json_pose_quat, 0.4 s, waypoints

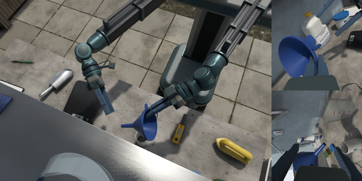R 882 -241 264, 60 72 -35, -36 -14 -92, 80. L 834 -106 261, 72 -59 -36, -69 -63 -35, 5. Camera 1057 -19 1003, -36 -20 -91, -42 91 -4
{"right": {"position": [0.882, -0.241, 0.264], "rotation": [0.554, -0.742, 0.349, -0.141], "gripper": 0.080}, "left": {"position": [0.834, -0.106, 0.261], "rotation": [0.085, 0.709, -0.422, 0.559], "gripper": 0.005}}

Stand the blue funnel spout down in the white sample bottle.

{"right": {"position": [0.882, -0.251, 0.262], "rotation": [0.522, -0.766, 0.304, -0.221]}, "left": {"position": [0.827, -0.104, 0.250], "rotation": [-0.039, 0.686, -0.483, 0.543], "gripper": 0.000}}
